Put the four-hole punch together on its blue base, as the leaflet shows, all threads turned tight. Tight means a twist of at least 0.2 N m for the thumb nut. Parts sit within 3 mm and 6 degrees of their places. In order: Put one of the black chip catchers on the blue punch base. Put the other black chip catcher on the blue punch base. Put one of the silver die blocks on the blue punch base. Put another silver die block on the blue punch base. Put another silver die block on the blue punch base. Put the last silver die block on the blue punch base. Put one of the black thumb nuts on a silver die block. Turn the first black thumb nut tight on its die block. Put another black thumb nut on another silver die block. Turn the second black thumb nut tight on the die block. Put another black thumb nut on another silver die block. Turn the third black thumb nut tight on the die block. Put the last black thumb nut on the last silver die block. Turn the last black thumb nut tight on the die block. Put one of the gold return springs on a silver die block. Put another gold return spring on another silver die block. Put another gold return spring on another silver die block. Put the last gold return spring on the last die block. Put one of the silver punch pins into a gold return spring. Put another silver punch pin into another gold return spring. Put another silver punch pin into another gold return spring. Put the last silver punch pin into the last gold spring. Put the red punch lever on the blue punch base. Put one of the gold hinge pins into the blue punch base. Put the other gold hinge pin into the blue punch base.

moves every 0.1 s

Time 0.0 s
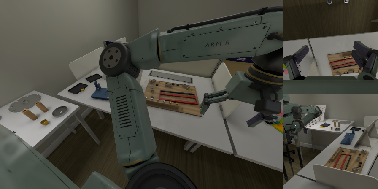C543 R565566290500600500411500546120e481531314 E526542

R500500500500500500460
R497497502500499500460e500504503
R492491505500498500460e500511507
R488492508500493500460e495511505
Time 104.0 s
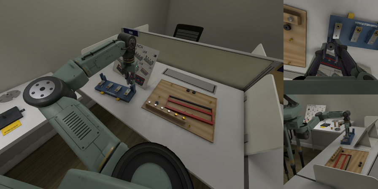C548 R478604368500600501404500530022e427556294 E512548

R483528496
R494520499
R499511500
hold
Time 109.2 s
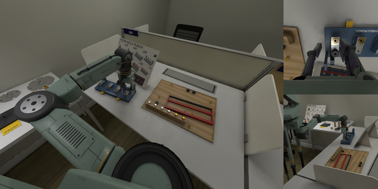C548 R474617361500600501410499544054e422563287 E512548

R519500537
R514501532
R501501511
R488500484e488498482
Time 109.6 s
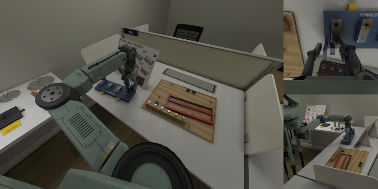C549 R478617370499600499410500544054e428563296 E512548

R483499467e480497468
R489499470
R501500488
R513500517
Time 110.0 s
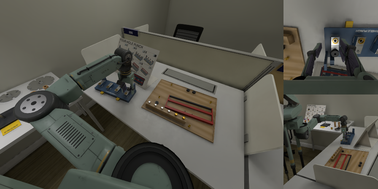C548 R474617361500600501410499544054e422563287 E512548

R519501536
R514501532e519500529
R501501511e505498507
R488499484e488498482
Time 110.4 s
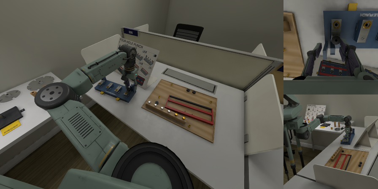C549 R478617370500600499410500544054e428563296 E512548

R483500467e480500469
R489500471e484500474
R501500488
R513500517
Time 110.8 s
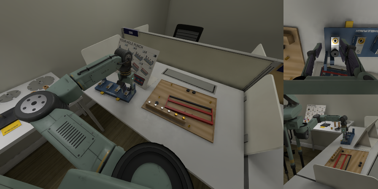C548 R474617361500600501410499544054e422563287 E512548

R519500536
R514500531
R501500511
R488500484e488499482
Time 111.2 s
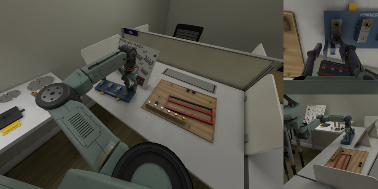C549 R478617370499600499410500544054e428563296 E512548

R482500468e480497468
R488500470e484497473
R500499487
R514500516
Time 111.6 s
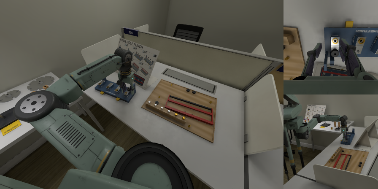C548 R474617361500600500410499544054e422562287 E512548

R520501537
R514500532
R501500511
R488499484e489497483
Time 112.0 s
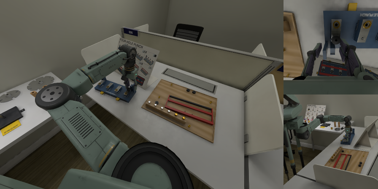C549 R478617370500600499410500544054e428563296 E512548

R482500468e480497468
R489500471
R500500487
R514500516
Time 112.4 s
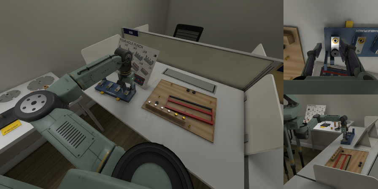C548 R474617361500600501410499544054e422562288 E512548

R519501536
R513501531
R502500514e507499510
Re500496499
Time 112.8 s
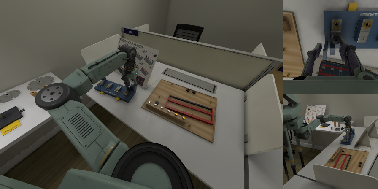C549 R479617371500600499410500544054e428563297 E512548

hold
hold
hold
R491500482
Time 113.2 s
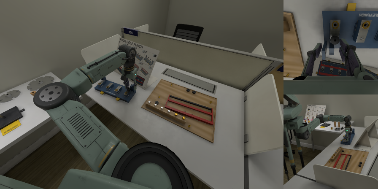C548 R478617371500600500410500544054e428562296 E512548

R484500466
R488500469
R500500486
R513500516e512497519
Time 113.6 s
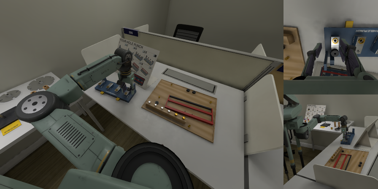C548 R474617361500600501410499544054e422563288 E512548

R519500536e522497534
R514500531e518499527
R501500511e505499507
R488500484e488499482
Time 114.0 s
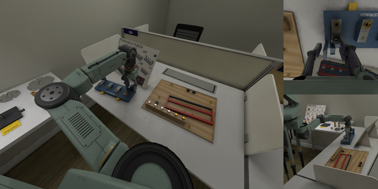C549 R478617370500600499410500544054e428562296 E512548

R482500467e480500469
R489500470e483502473
R500499487e495499491
R513500516e511499518
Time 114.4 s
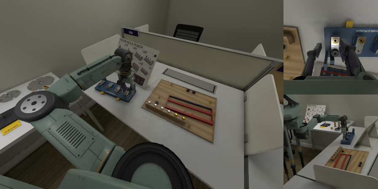C548 R474617361500600500410499544054e422562287 E512548

R519500536e522500535
R514500531e518501528
R501500511e504501506
R488500484e489501484
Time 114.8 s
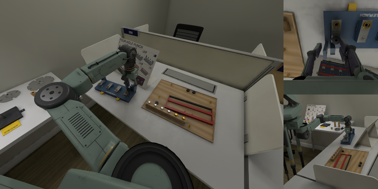C549 R478617370499600499410500544054e428562296 E512548

R482500468e480500469
R489500471
R501500488
R514500516
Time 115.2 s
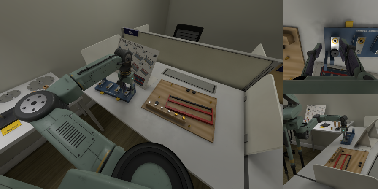C548 R474617361500600501410499544054e422563287 E512548

R519500536
R514500532e518499527
R501500511
R488500484
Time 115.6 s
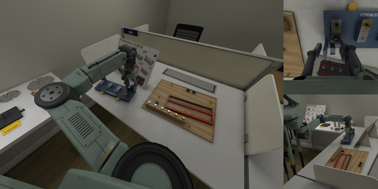C549 R478617370499600499410500544054e428562296 E512548

R482500467
R489500471e483499472
R500499487
R513500516
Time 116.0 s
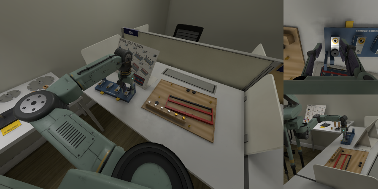C548 R474617361500600501410499544054e422562287 E512548

R519500536
R514501532
R502500511
R488500484e489497483
